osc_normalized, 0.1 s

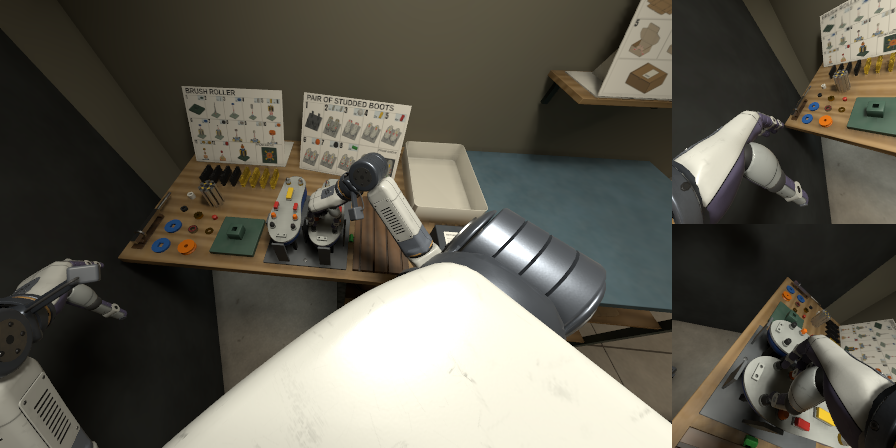R 419 -259 146, 1 0 -100, 72 69 1, 25, tips 15 19 125, 15 74 125, 6 44 74, -10 40 66, -22 39 59. L 494 199 254, 19 -9 -98, -98 -8 -18, 96, tips 15 12 123, 21 -106 124, 4 -106 125, -13 -107 122, -28 -104 102. Base. Head -40 54. Camera 103 -44 671, 45 -37 -81, -64 -77 0

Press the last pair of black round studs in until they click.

[0.001, 0.001, -0.013, 0.000, 0.000, 0.000, 0.45, 0.000, 0.000, 0.000, 0.000, 0.000, 0.000, 0.000, 0.000, 0.000, 0.000, 0.000, 0.000, 0.000, 0.000, 0.000, 0.000, 0.000, 0.000, 0.000, 0.000, 0.000, -1.00, 0.000, 0.000, 0.000, 0.000, 0.000, 0.000, 0.000, 0.000, 0.000, 0.000, 0.000, 0.000, 0.000, 0.000, 0.000, 0.000, 0.000, 0.000, 0.000, 0.000]
